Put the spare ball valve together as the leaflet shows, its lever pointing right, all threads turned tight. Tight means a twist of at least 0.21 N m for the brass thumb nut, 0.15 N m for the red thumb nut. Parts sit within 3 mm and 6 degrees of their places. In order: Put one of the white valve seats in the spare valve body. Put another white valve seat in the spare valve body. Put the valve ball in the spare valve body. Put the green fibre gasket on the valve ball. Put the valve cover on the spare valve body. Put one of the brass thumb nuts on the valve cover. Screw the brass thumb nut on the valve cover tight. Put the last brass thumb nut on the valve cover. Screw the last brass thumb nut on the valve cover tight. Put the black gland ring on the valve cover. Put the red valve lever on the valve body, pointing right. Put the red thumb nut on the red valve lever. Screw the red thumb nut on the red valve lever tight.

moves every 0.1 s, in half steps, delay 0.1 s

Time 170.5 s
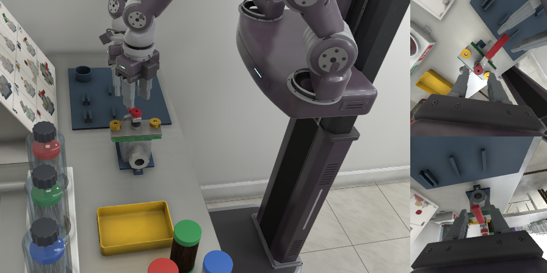C541 R476684494517579441596500527049e503580538 L483670470501600500563499578043e528559467

R504500498
hold
hold
hold
hold
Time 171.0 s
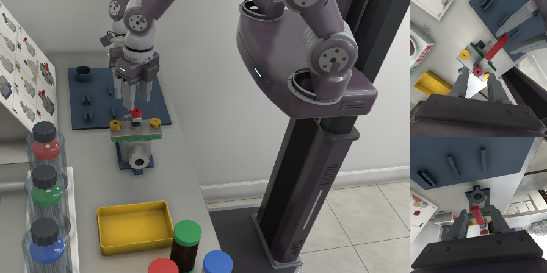C541 R476684494516579441596500527049e503580538 L483670470501600500563499578043e528559467

R504498496
L504498498
hold
hold
hold
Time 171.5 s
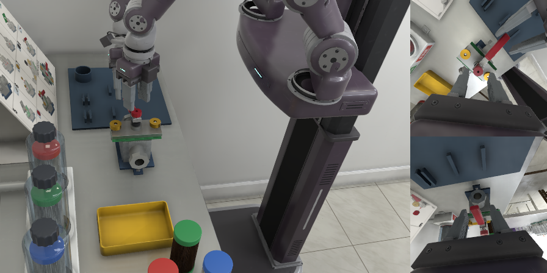C541 R477684493516579441596500527049e503580538 L483670470501600500563499578043e528559467

R498498498498496500474 L502506500
R498498496496494500500 L502514498500498502500
R498498496 L502524498498494502500
L504532498498494502500
L504528498500496500500
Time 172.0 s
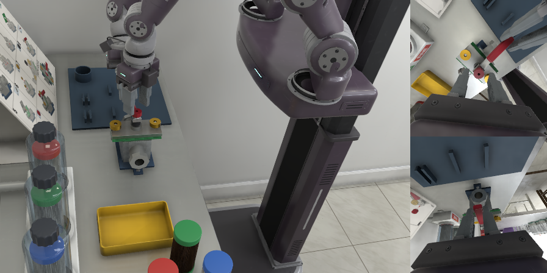C541 R476684493518578440596500529023e502581538 L483677469500600500561500580043e526562467

L502518498
L502508500
hold
hold
L502498500500500502460
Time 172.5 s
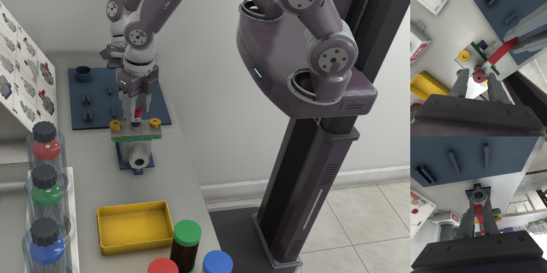C541 R476684493518578440596500529023e502581538 L483678469500600500560500580043e525564467

L502498500500500502460
L502498500500500500471
hold
hold
hold
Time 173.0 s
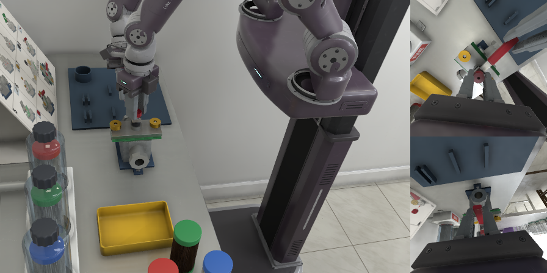C541 R476684493518578440596500529023e502581538 L483678469500600500560500580024e525564467

L502498498500546500500
L502500498500594500500
L502500498500610500500
L502500498500612500500
L500500498500612500500
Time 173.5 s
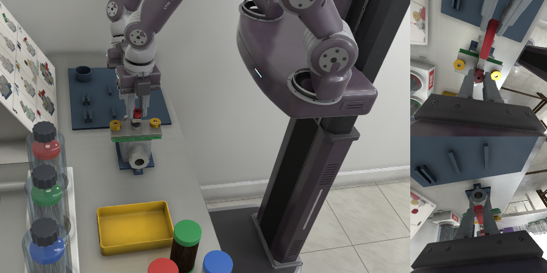C541 R476684493518578440596500529023e502581538 L483678469500600500599500517023e525564467

L500500498500612502500
L500500498500612502500
L500500498500612502500
R502498500 L498500498500612502500
L498500500500612502500
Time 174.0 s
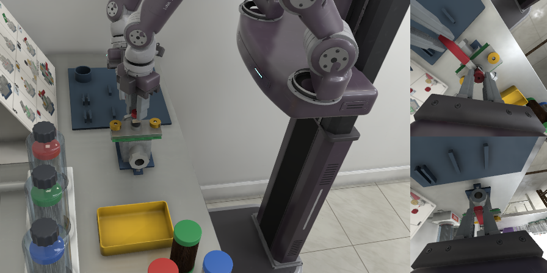C541 R476684493518578440596500529023e502581538 L484678469501600500564500423023e525564467

L500500500500612502500
L500500500500612502500
L500500500500614502500
L500500500500614502500
L500500500500612502500
